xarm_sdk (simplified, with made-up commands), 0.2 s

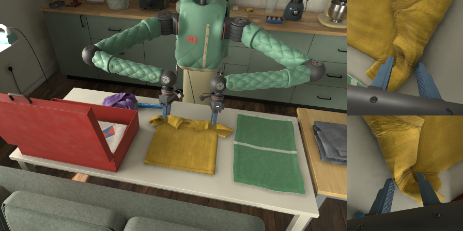R 681 -95 835, 32 0 -95, 93 -17 31, 40. L 682 165 836, 32 0 -95, -93 -18 -31, 40. Base. Camera 1752 170 1739, -76 -16 -64, -21 98 1
right.set_servo_cartesian([681.2, -94.9, 835.3, 161.8, -3.2, 80.6])
right.set_gripper_position(309)
left.set_servo_cartesian([681.6, 165.3, 836.4, -161.6, -3.5, -80.2])
left.set_gripper_position(306)
base.move(0.0, 0.0, 0.0)

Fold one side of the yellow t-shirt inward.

right.set_servo_cartesian([679.7, -95.6, 835.0, 162.8, -2.9, 80.5])
right.set_gripper_position(371)
left.set_servo_cartesian([679.1, 165.2, 835.7, -162.7, -3.0, -80.7])
left.set_gripper_position(364)
